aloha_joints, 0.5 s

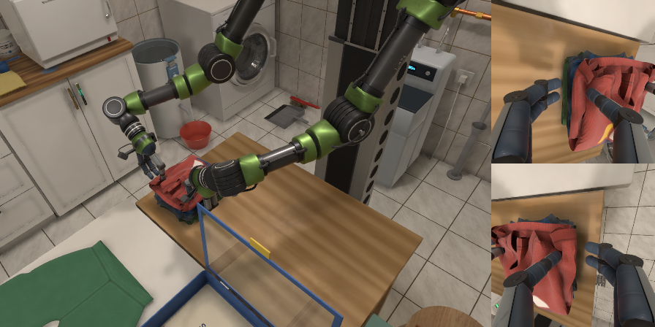R joints 25 30 54 55 -108 67, 592 -311 82, 4 34 -94, 6 -94 -34, 35, tips 0 -27 146, 12 26 147, -12 26 147. L joints -23 23 64 57 -65 99, 582 -123 82, 7 -33 -94, 3 -94 33, 37, tips 0 27 146, 12 -26 147, -12 -27 147. Torso joints 709. Base. Camera 955 486 909, -49 -52 -70, -68 73 -5
[-0.398, 0.408, 1.122, 0.998, -1.141, 1.727, 0.29, 0.000, 0.027, 0.146, 0.012, -0.026, 0.147, -0.012, -0.027, 0.147, 0.428, 0.524, 0.935, 0.963, -1.885, 1.171, 0.28, 0.000, -0.027, 0.146, 0.012, 0.026, 0.147, -0.012, 0.026, 0.147, 0.709, 0.000, 0.000, 0.000]

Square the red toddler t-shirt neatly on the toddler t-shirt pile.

[-0.403, 0.397, 1.180, 0.892, -1.178, 1.804, 0.30, 0.000, 0.028, 0.146, 0.012, -0.027, 0.147, -0.012, -0.027, 0.147, 0.423, 0.500, 1.015, 0.893, -1.888, 1.195, 0.30, 0.000, -0.027, 0.146, 0.012, 0.026, 0.147, -0.012, 0.026, 0.147, 0.709, 0.000, 0.000, 0.000]
